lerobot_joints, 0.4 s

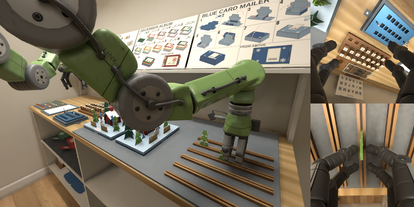R joints 25 14 13 72 138 123 113, 497 -387 46, 0 1 -100, 100 -1 0, 12, tips 18 -14 146, 18 15 147, -18 14 147, -18 -14 146. L joints 39 -10 53 86 70 -159 -27, 413 465 235, 16 13 -98, -53 85 2, 85, tips 18 50 147, 18 -51 146, -18 -51 146, -18 51 146. Torso joints 795. Base. Camera 36 -446 348, 75 61 -27, 62 -78 -5
{"right_j1.pos": 24.7, "right_j2.pos": 13.9, "right_j3.pos": 13.5, "right_j4.pos": 71.8, "right_j5.pos": 137.5, "right_j6.pos": 123.3, "right_j7.pos": 113.0, "right_grip.pos": 10, "right_thumb_x.pos": 18.4, "right_thumb_y.pos": -13.9, "right_thumb_z.pos": 146.1, "right_index_x.pos": 18.4, "right_index_y.pos": 14.5, "right_index_z.pos": 146.7, "right_middle_x.pos": -18.4, "right_middle_y.pos": 14.2, "right_middle_z.pos": 146.6, "right_ring_x.pos": -18.4, "right_ring_y.pos": -14.4, "right_ring_z.pos": 146.5, "left_j1.pos": 39.1, "left_j2.pos": -10.1, "left_j3.pos": 53.2, "left_j4.pos": 85.9, "left_j5.pos": 70.0, "left_j6.pos": -159.0, "left_j7.pos": -27.5, "left_grip.pos": 67, "left_thumb_x.pos": 18.2, "left_thumb_y.pos": 50.3, "left_thumb_z.pos": 146.8, "left_index_x.pos": 18.4, "left_index_y.pos": -50.8, "left_index_z.pos": 146.4, "left_middle_x.pos": -18.4, "left_middle_y.pos": -50.8, "left_middle_z.pos": 146.4, "left_ring_x.pos": -18.4, "left_ring_y.pos": 50.7, "left_ring_z.pos": 146.4, "t1.pos": 795.4, "forward.pos": 0.0, "left.pos": 0.0, "turn_left.pos": 0.0}

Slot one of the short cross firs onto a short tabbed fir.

{"right_j1.pos": 24.7, "right_j2.pos": 13.8, "right_j3.pos": 13.5, "right_j4.pos": 72.0, "right_j5.pos": 137.6, "right_j6.pos": 123.1, "right_j7.pos": 113.1, "right_grip.pos": 4, "right_thumb_x.pos": 18.4, "right_thumb_y.pos": -9.9, "right_thumb_z.pos": 147.1, "right_index_x.pos": 18.4, "right_index_y.pos": 9.5, "right_index_z.pos": 146.7, "right_middle_x.pos": -18.4, "right_middle_y.pos": 9.2, "right_middle_z.pos": 146.7, "right_ring_x.pos": -18.4, "right_ring_y.pos": -9.4, "right_ring_z.pos": 146.5, "left_j1.pos": 39.1, "left_j2.pos": -10.1, "left_j3.pos": 53.2, "left_j4.pos": 85.9, "left_j5.pos": 69.9, "left_j6.pos": -159.0, "left_j7.pos": -27.5, "left_grip.pos": 67, "left_thumb_x.pos": 18.0, "left_thumb_y.pos": 49.5, "left_thumb_z.pos": 146.5, "left_index_x.pos": 18.4, "left_index_y.pos": -50.7, "left_index_z.pos": 146.1, "left_middle_x.pos": -18.4, "left_middle_y.pos": -50.7, "left_middle_z.pos": 146.1, "left_ring_x.pos": -18.4, "left_ring_y.pos": 50.7, "left_ring_z.pos": 146.1, "t1.pos": 795.4, "forward.pos": 0.0, "left.pos": 0.0, "turn_left.pos": 0.0}
